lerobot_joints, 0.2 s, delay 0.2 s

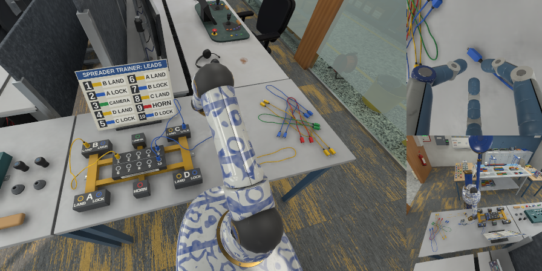R joints -6 55 -5 94 -50 55 -40, 527 -153 857, -11 -69 -71, 10 70 -70, 24, tips 0 -20 147, 17 10 147, -17 10 147. Torso joints 569. Base. Camera 11 134 1583, 56 -13 -81, -23 -97 0
{"j1.pos": -6.0, "j2.pos": 54.9, "j3.pos": -4.9, "j4.pos": 93.8, "j5.pos": -50.4, "j6.pos": 55.3, "j7.pos": -39.9, "grip.pos": 17, "thumb_x.pos": 0.0, "thumb_y.pos": -20.0, "thumb_z.pos": 146.9, "index_x.pos": 17.0, "index_y.pos": 9.6, "index_z.pos": 146.6, "middle_x.pos": -17.3, "middle_y.pos": 9.5, "middle_z.pos": 146.5, "t1.pos": 569.2, "forward.pos": 0.0, "left.pos": 0.0, "turn_left.pos": 0.0}

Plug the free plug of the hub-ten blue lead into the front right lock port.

{"j1.pos": -6.0, "j2.pos": 56.1, "j3.pos": -5.1, "j4.pos": 93.7, "j5.pos": -50.9, "j6.pos": 54.2, "j7.pos": -39.1, "grip.pos": 17, "thumb_x.pos": 0.0, "thumb_y.pos": -20.7, "thumb_z.pos": 146.5, "index_x.pos": 17.0, "index_y.pos": 9.6, "index_z.pos": 146.6, "middle_x.pos": -17.4, "middle_y.pos": 9.6, "middle_z.pos": 146.6, "t1.pos": 569.2, "forward.pos": -0.1, "left.pos": 0.2, "turn_left.pos": 0.0}
